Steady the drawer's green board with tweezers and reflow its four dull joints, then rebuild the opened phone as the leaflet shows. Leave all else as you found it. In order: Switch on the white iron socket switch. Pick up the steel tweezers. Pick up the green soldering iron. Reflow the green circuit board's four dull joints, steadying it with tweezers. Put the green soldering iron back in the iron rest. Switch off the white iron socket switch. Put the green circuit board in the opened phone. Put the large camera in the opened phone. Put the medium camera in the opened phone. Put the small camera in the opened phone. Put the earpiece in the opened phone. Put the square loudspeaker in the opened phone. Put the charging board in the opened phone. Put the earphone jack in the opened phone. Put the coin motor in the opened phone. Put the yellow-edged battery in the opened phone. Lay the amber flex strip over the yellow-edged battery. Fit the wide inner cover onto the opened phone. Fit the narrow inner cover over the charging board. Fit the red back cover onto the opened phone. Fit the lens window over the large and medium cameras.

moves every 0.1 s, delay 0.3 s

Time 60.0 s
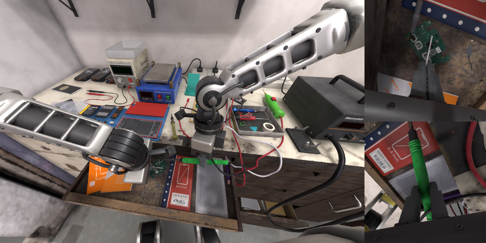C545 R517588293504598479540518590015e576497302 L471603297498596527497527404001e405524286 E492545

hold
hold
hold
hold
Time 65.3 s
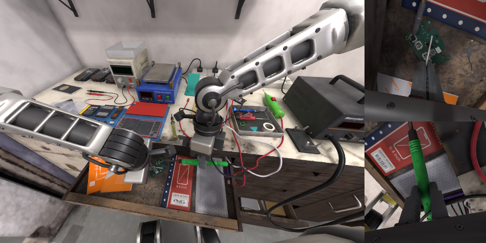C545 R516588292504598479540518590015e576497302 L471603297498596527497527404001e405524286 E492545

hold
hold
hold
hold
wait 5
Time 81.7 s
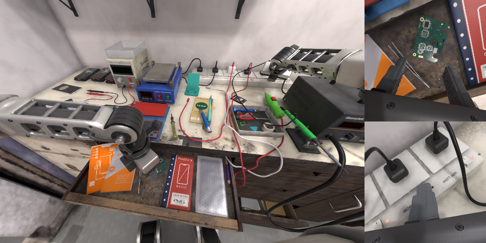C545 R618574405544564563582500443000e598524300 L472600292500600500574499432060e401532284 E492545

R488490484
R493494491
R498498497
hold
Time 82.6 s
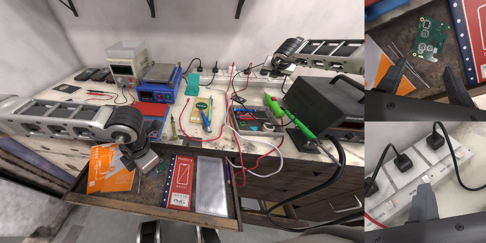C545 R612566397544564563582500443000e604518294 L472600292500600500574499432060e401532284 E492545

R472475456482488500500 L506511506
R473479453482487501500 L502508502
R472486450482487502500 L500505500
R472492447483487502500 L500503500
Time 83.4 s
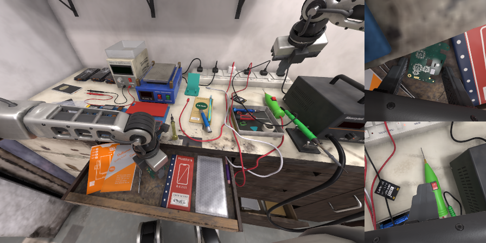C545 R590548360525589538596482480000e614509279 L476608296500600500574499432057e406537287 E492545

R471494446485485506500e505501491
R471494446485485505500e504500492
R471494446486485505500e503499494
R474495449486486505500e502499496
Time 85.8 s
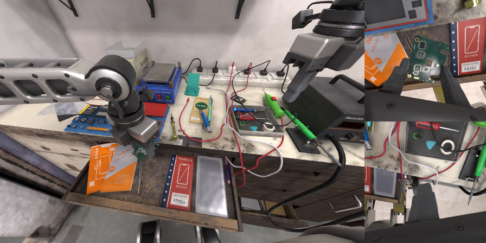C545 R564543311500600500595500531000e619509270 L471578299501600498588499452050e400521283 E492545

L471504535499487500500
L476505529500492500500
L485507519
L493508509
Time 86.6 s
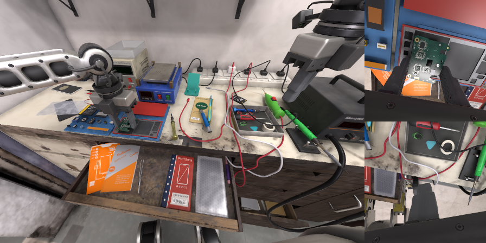C545 R564543311500600500595500531000e619509270 L450580324502600496599498486050e395524279 E492545

hold
hold
hold
L501502500
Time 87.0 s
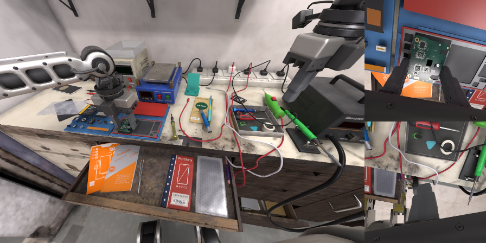C545 R564543311500600500595500531000e619509270 L450581324501600496599499486050e395525279 E492545

L502503501
L502504500
L500503500
L499501501
L499500502
L499500502
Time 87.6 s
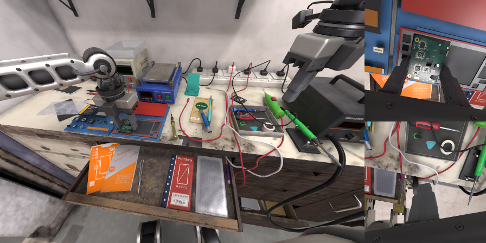C545 R564543311500600500595500531000e619509270 L451582324501600496599499486050e395525279 E492545

hold
L499500501501500500500
hold
L500500500502500500500
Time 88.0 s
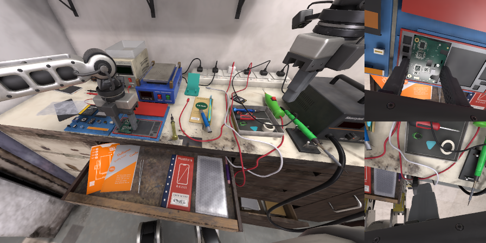C545 R564543311500600500595500531000e619509270 L450583325501600496599499486050e395526279 E492545

L501500500501500500505
hold
L500500500500500500500
hold
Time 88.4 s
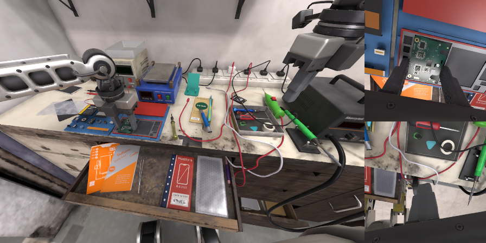C545 R564543311500600500595500531000e619509270 L450583325501600497599499486050e395526279 E492545

L500501499
L501501498501500500500
L500502497502500501500
L500502498
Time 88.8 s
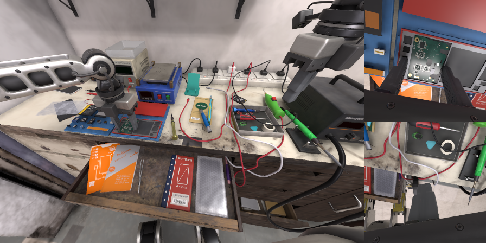C545 R564543311500600500595500531000e619509270 L450583325501600498599499487055e395526279 E492545

hold
L500502499500500500500
hold
hold
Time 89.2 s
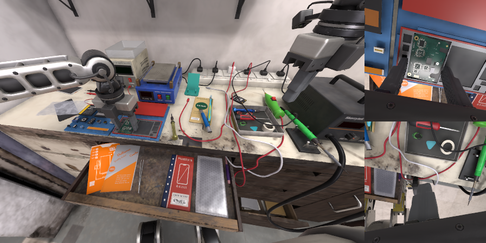C545 R564543311500600500595500531000e619509270 L450583324500600500599500486055e394525278 E492545

L500498499e501494500
L499493499e501493500
L495486501
L487483502500500500462
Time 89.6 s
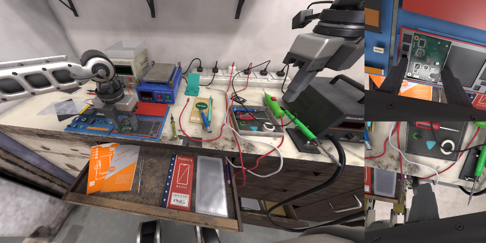C545 R564543311500600500595500531000e619509270 L450583324500600501599500487055e394526278 E492545

L474486503
L463489505
L454493507
L452497507
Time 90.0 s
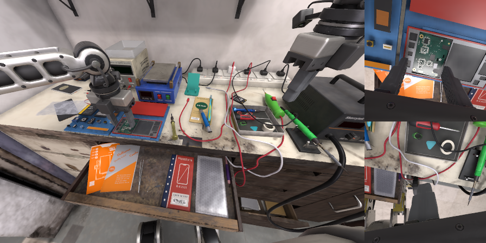C545 R564543311500600500595500531000e619509270 L448578324500600500599500486043e393522277 E492545

L457502506
L467504504
L481504502
L492503501
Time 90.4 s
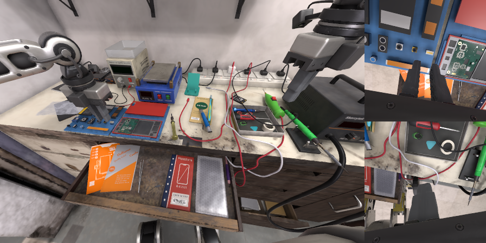C545 R564543311500600500595500531000e619509270 L429575327500600500599500486017e386523269 E492545

hold
hold
L500500500
hold
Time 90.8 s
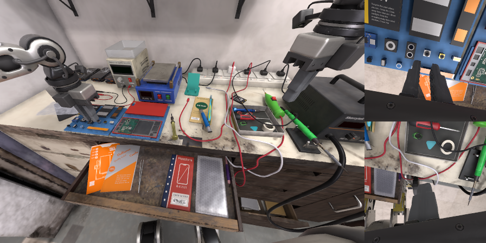C545 R564543311500600500595500531000e619509270 L420576328500600500599500486017e383524265 E492545

hold
L501506507
L502512513
L502512510
L501508504
L500505500
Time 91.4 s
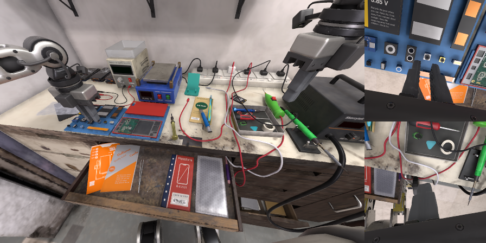C545 R564543311500600500595500531000e619509270 L420578330500600500599500487017e384524266 E492545

L500503500
hold
hold
hold
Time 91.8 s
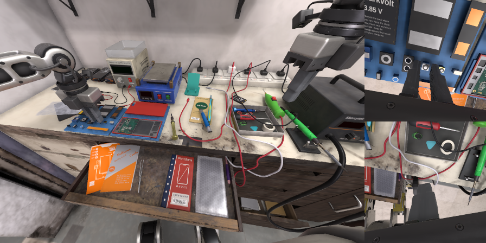C545 R564543311500600500595500531000e619509270 L420581332500600500599500486017e385526268 E492545

L500500500500500500492
hold
hold
L500501500
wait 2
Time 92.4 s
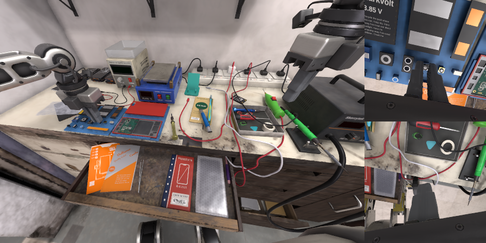C545 R564543311500600500595500531000e619509270 L420581332500600500599500486009e385526268 E492545

L502497500
L506494501
L518491503501500500500
L530491504501500501500e513491515
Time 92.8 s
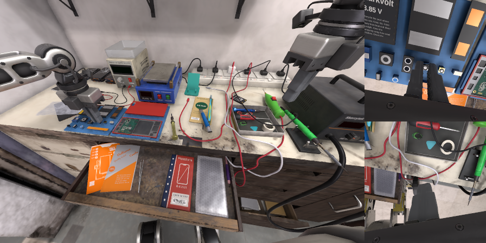C545 R564543311500600500595500531000e619509270 L420581332500600500599500486009e385526268 E492545

L541495506502500502500
L544500507503500502500
L534506505
L520508503501500501500
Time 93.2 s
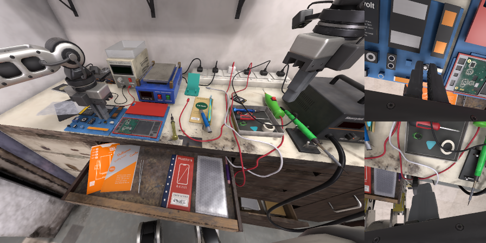C545 R564543311500600500595500531000e619509270 L430578333499600501599501486009e388524272 E492545

L509506502
L503503501
hold
L499501500
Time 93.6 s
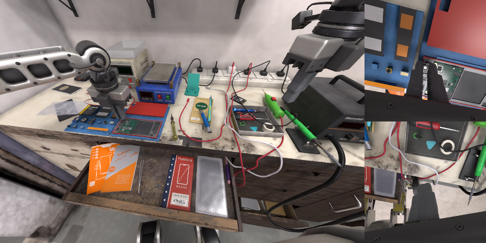C545 R564543311500600500595500531000e619509270 L443581335496600504599504487009e395524279 E492545

hold
hold
hold
L500502500
L500503500
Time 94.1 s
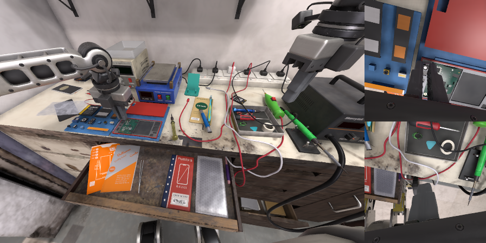C545 R564543311500600500595500531000e619509270 L443581335497600504599504487009e396524280 E492545

L500503500
L500502499
L501502499
L501501498
L502501498
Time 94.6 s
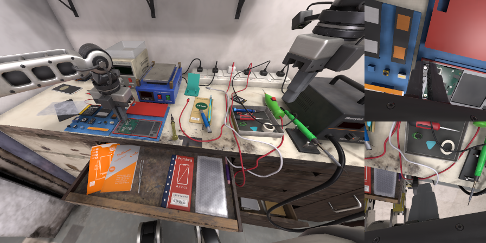C545 R564543311500600500595500531000e619509270 L443582335497600504599504487009e396525280 E492545

L501501498
L501501498499500499500
L501501499498500498500
L500502500497500498500
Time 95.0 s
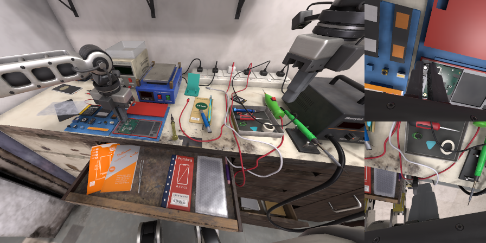C545 R564543311500600500595500531000e619509270 L443582335497600504599504487009e396525280 E492545

L500501501497500498500
hold
hold
hold
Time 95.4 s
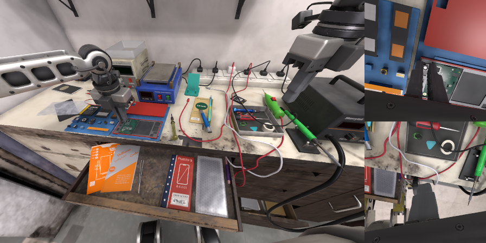C545 R564543311500600500595500531000e619509270 L443582335498600502599502487009e396525280 E492545

hold
hold
L500500501
L500498501
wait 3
L499500499498500502500
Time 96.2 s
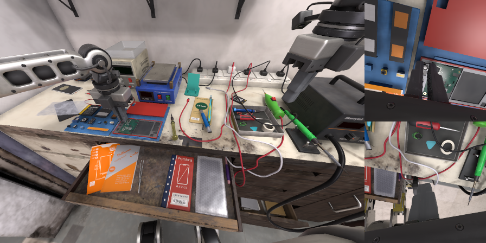C545 R564543311500600500595500531000e619509270 L443582335499600500599501487009e396525280 E492545

L499500498497500504500
L500501499
L500502500
L500502501
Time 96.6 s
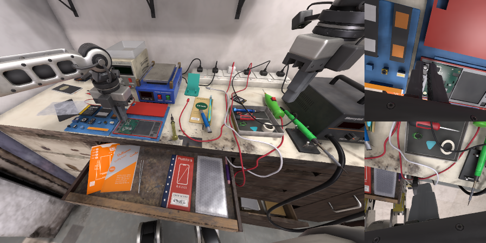C545 R564543311500600500595500531000e619509270 L443582335498600499599501487009e397525280 E492545

L501501501
L502501501
L502501502
L502501502500501499500
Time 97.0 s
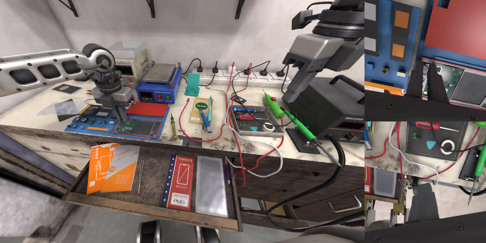C545 R564543311500600500595500531000e619509270 L443582335496600498599504487009e398525281 E492545

L501501501501501498500
L500502500502500497500
L500501500503500497500
hold
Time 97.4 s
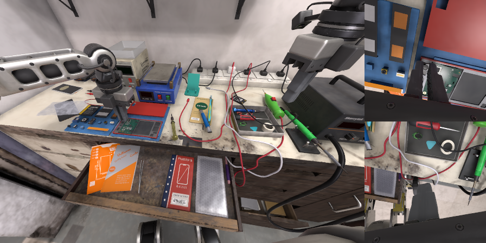C545 R564543311500600500595500531000e619509270 L443582335496600497599504486009e398525282 E492545

L500501500
hold
hold
hold
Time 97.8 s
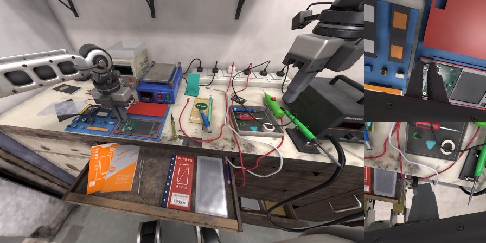C545 R564543311500600500595500531000e619509270 L443582335499600500599501486009e396525280 E492545

L500500500
L500498500
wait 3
L500500499498500498500
L500500499496500497500
L500502500497500498500
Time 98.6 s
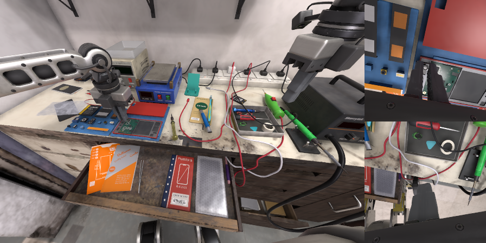C545 R564543311500600500595500531000e619509270 L443582335500600500599501486009e396525280 E492545

hold
L500502501
L499501502
L498501502
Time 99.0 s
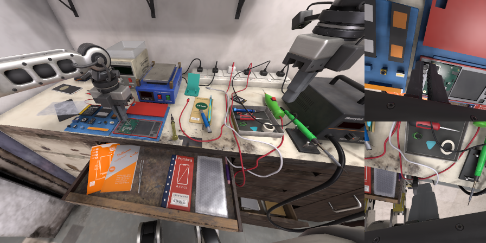C545 R564543311500600500595500531000e619509270 L443582335502600497599497486009e396526280 E492545

L498501502
hold
L499501501502500501500
L500502500503500502500
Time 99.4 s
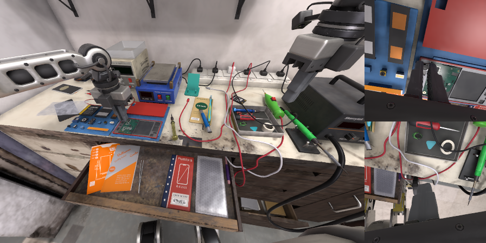C545 R564543311500600500595500531000e619509270 L443582335503600496599497486009e397526281 E492545

L500502499503500502500
hold
L500501499500500501500
hold
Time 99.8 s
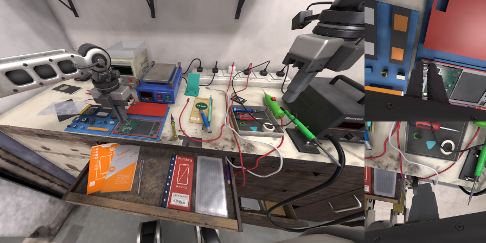C545 R564543311500600500595500531000e619509270 L443582335501600499599499486009e396526280 E492545

hold
hold
L500500499
L500498499500501500500
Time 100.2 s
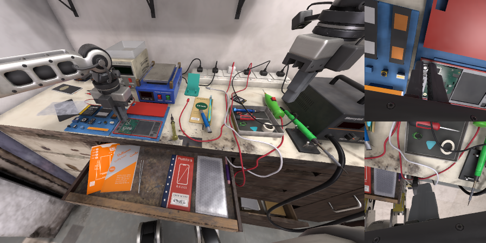C545 R564543311500600500595500531000e619509270 L443582335500600500599500486009e396526280 E492545

L500498500502504502500
L499499502504508503500
L499500502503506502500
hold
L500501500
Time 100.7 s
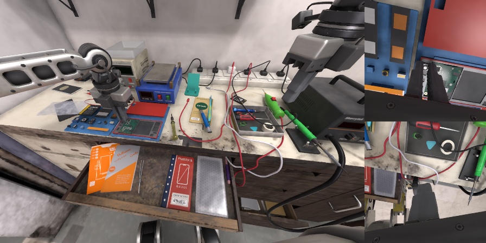C545 R564543311500600500595500531000e619509270 L443582335498600502598502482009e396525280 E492545

L500502499
L501502499
L501501498
hold
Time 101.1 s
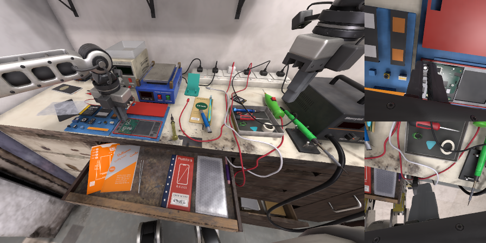C545 R564543311500600500595500531000e619509270 L443582335497600504597504478009e396525280 E492545

L501501498
L501501499499500500500
L500501500498500499500
L500500500497500498500
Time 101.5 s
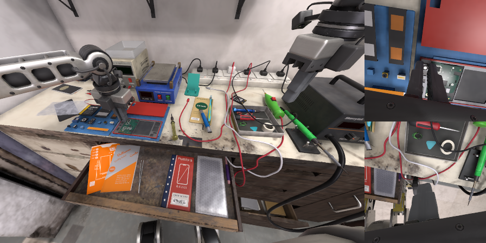C545 R564543311500600500595500531000e619509270 L443582335497600504598504478009e396525279 E492545

L500500501497500498500
hold
L500500501500500499500
hold
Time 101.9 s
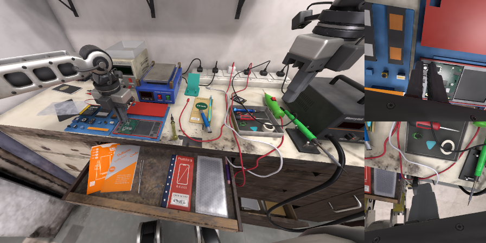C545 R564543311500600500595500531000e619509270 L443583335499600501598501478009e396526280 E492545

hold
hold
hold
L500500500500500500504
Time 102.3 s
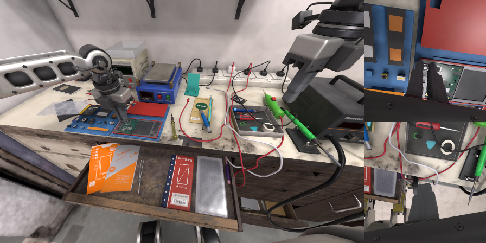C545 R564543311500600500595500531000e619509270 L443583335500600500598500478009e396526280 E492545

hold
hold
hold
L499497500
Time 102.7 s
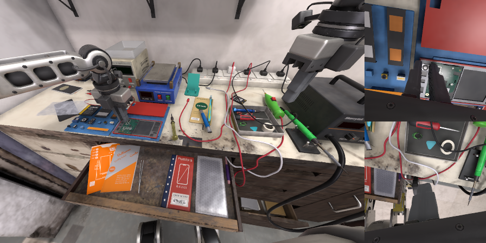C545 R564543311500600500595500531000e619509270 L443583335500600500598500478013e396526280 E492545

L499492499
L492487496500499500500
L481484491500497500500
L469487486500495500500
L463494482499494500500
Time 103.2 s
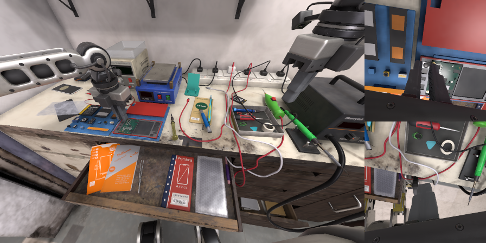C545 R564543311500600500595500531000e619509270 L443580335500600500598500478013e396525280 E492545

L468500484499495500500e480499476
L481503491e490498487
L493503497500499500500
hold
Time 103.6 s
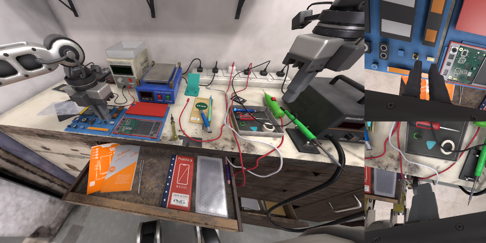C545 R564543311500600500595500531000e619509270 L429576328500600500599500485013e388524271 E492545

hold
L500500500
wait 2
L501506507
L502511512
L501511509
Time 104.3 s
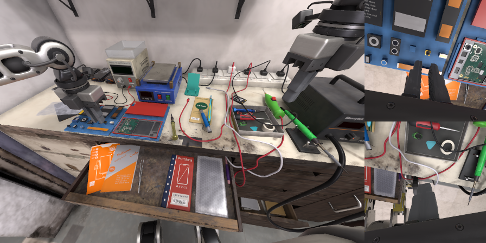C545 R564543311500600500595500531000e619509270 L426577327500600500599500487013e385523267 E492545

L500508503
L500505501
L500503500
L500502500
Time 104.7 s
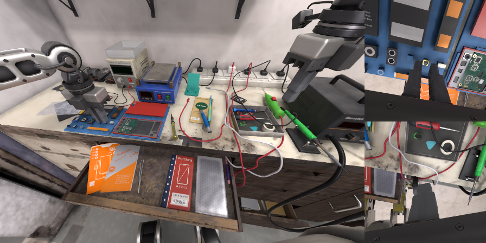C545 R564543311500600500595500531000e619509270 L427580330500600500599500487013e386525270 E492545

hold
hold
L500500500500500500495
hold
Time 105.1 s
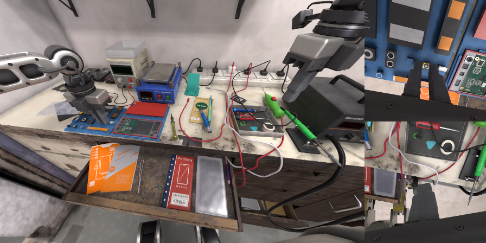C545 R564543311500600500595500531000e619509270 L427582330500600500599500487013e387525270 E492545

hold
hold
L500500500500500500497
hold
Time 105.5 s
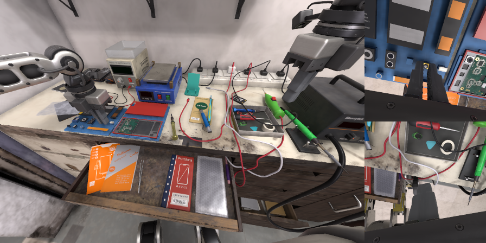C545 R564543311500600500595500531000e619509270 L427582330500600500599500487009e387525270 E492545

hold
L500500500500500500505
hold
hold
hold
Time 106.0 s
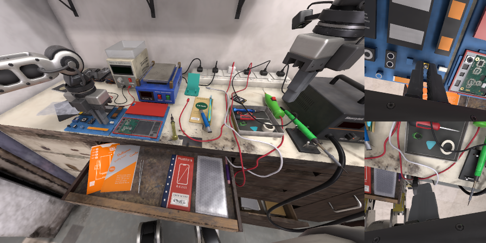C545 R564543311500600500595500531000e619509270 L427582330500600500599500487008e387525270 E492545

L500499500
hold
hold
hold
L500500500500500500495
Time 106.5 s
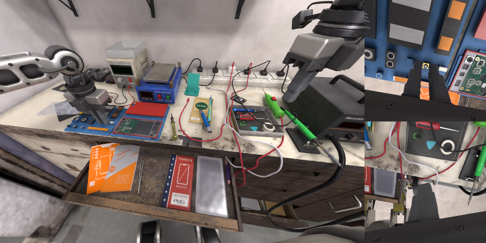C545 R564543311500600500595500531000e619509270 L427582330500600500599500487013e387525270 E492545

hold
hold
hold
hold
hold
